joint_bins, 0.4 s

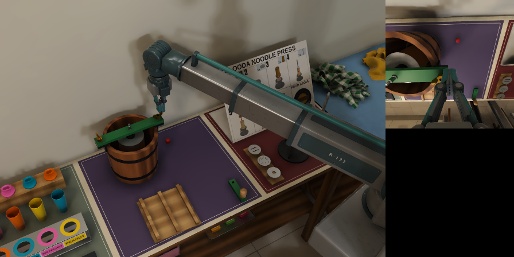R joints -19 96 169 157 0 -96 29, 791 253 233, 0 0 -100, -18 -98 0, 0. Torso joints 669. Base. Camera -63 837 1234, 52 -44 -73, -64 -77 1

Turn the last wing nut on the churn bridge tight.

117 128 123 123 128 128 113 0 128 128 128 128
